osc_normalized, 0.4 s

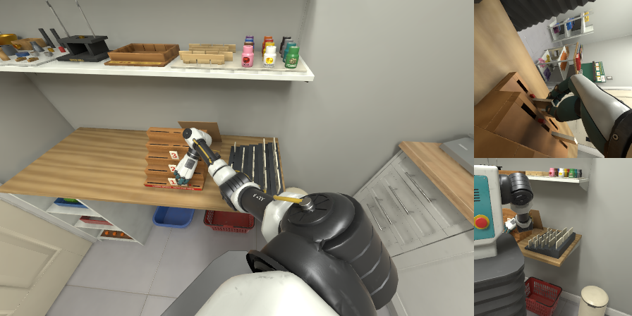R 555 -191 67, 42 38 -82, -66 75 1, 2, tips 15 38 125, 24 55 126, 6 55 125, -10 43 56, -22 42 51. Base. Head -45 46. Camera 50 -61 686, 49 -49 -72, -70 -71 0

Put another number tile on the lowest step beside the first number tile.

[0.000, 0.000, 0.000, 0.000, 0.000, 0.000, 0.71, -0.009, -0.073, 0.011, 0.004, 0.057, 0.005, 0.002, 0.060, 0.009, 0.001, 0.002, 0.010, -0.001, 0.000, 0.010, 0.000, 0.000, 0.000, 0.000, 0.000]
